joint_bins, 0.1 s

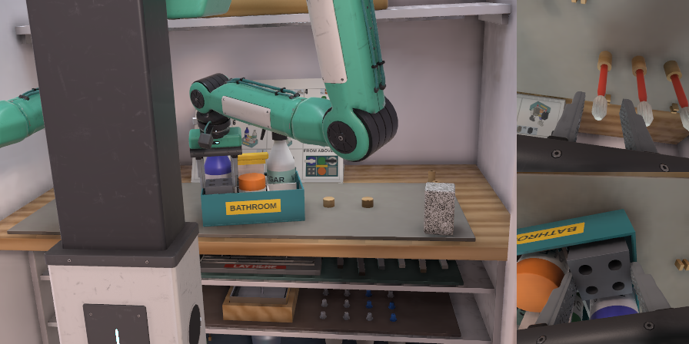R joints 8 13 -53 103 5 -88 43, 397 -12 902, 22 4 -98, -20 98 0, 59. L joints -3 18 -17 109 9 -76 19, 504 232 944, 43 -3 -90, 6 100 -1, 40. Torso joints 907. Base. Camera -858 -316 1287, 95 16 -28, 15 -99 -5

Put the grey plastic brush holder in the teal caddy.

129 128 127 127 128 128 129 115 128 128 128 128 128 128 128 92 128 128 128 128
